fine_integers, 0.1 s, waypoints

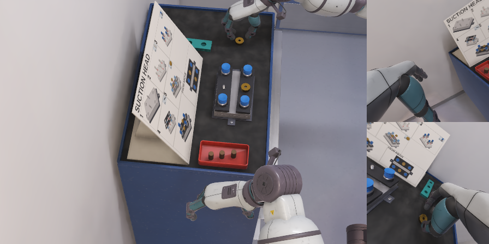R 645 -605 1011, 2 -1 -100, 100 -4 2, 32, tips 22 32 153, 34 85 154, 9 84 154. L 683 124 1140, 0 0 -100, -100 0 0, 119, tips 22 14 152, 30 -130 154, 6 -130 154. Base. Camera 709 729 2489, 6 -54 -84, -100 -8 -2
64490,-60483,101112,22542,21608,193,3202,2151,3197,15277,3356,8458,15441,862,8421,15428,68263,12358,113995,22220,-22197,-6,11900,2151,1361,15192,2991,-12959,15360,582,-13012,15448,0,0,0

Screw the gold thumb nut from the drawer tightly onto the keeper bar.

64482,-60482,100419,22455,21664,160,3140,2160,3240,15291,3354,8467,15439,862,8343,15432,68256,12380,114043,22219,-22199,-6,11900,2151,1361,15192,2991,-12958,15360,582,-13012,15448,-3,13,-3
